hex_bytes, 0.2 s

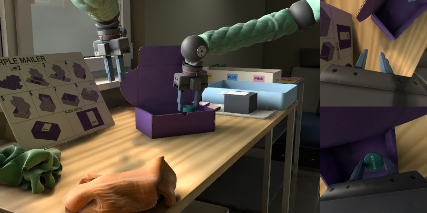R 99 261 1313, -7 99 16, 92 0 40, 51. L -138 142 1198, 13 99 7, 81 -7 -59, 34. Base. Camera 338, 0 19 98, 100 0 0

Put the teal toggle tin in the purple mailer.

7B38039B68008008009EB800800800800800800B14800800800
